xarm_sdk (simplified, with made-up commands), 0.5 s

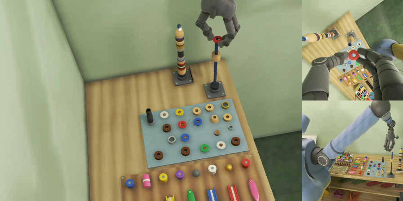R 520 -704 321, 0 1 -100, -85 53 1, 21, tips 0 -22 175, 15 22 177, -15 22 177. Base. Camera 696 201 1220, 5 -60 -80, -99 6 -11
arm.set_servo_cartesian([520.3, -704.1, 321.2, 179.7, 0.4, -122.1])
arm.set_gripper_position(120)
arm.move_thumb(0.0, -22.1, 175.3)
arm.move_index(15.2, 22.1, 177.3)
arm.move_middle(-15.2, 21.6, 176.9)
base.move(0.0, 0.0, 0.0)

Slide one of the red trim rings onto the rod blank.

arm.set_servo_cartesian([517.0, -732.7, 322.5, 180.0, 0.0, -127.2])
arm.set_gripper_position(36)
arm.move_thumb(0.0, -12.6, 172.2)
arm.move_index(15.2, 14.3, 174.8)
arm.move_middle(-15.2, 14.4, 174.8)
base.move(0.1, 0.1, 0.0)
